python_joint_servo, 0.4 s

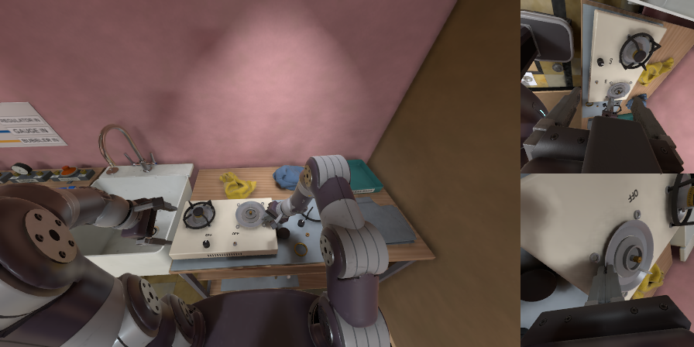R joints -3 36 26 102 97 31 -65, 471 -53 102, 25 53 -81, 34 74 59, 4. L joints 38 0 -6 138 34 51 29, 319 267 331, 30 -32 -90, 95 3 30, 94. Torso joints 743. Base. Camera 24 -4 823, 72 -4 -69, -5 -100 0
right.servo_j([-0.050, 0.637, 0.459, 1.786, 1.689, 0.548, -1.134])
right.gripper.move(0.004)
left.servo_j([0.659, -0.006, -0.101, 2.402, 0.588, 0.892, 0.504])
left.gripper.move(0.094)
torso.move(0.743)
base.move(0.000, 0.000, 0.000)

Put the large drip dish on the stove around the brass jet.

right.servo_j([-0.054, 0.640, 0.451, 1.785, 1.679, 0.546, -1.119])
right.gripper.move(0.019)
left.servo_j([0.658, -0.005, -0.101, 2.401, 0.588, 0.891, 0.505])
